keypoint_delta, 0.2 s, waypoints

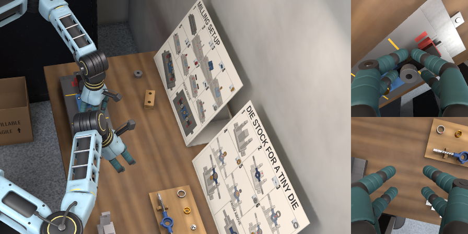R -36 1352 973, 37 90 21, 50 0 -87, 38, tips 19 -27 131, 19 27 131, -19 27 131, -19 -27 131. L -135 1441 1207, 0 100 0, -39 0 -92, 3, tips 19 10 131, 19 -10 131, -19 -26 131, -19 26 131. Base. Camera 2387, 7 76 64, 100 -8 0

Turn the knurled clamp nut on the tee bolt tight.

R500500500498500504503499496t500500499i500500500m500501500r500500500 L501499512513501502486501496t500500500i500500500m500500500r500500500 B500500500
